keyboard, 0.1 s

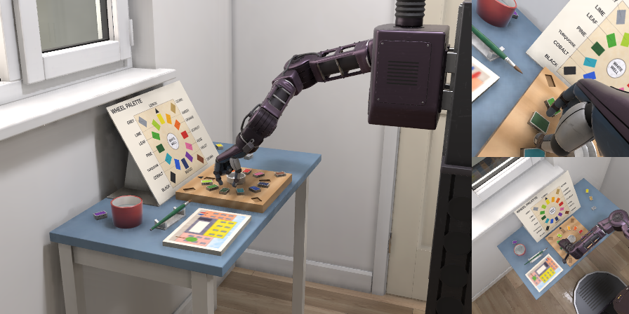R -26 566 1486, 0 100 0, -91 0 41, 16, tips 12 20 104, 13 60 105, 5 37 57, -8 33 50, -18 34 45. Base. Camera 623, 0 31 95, 100 1 0

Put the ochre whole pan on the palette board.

> d7 r4 s2 z2 little -1 0 0
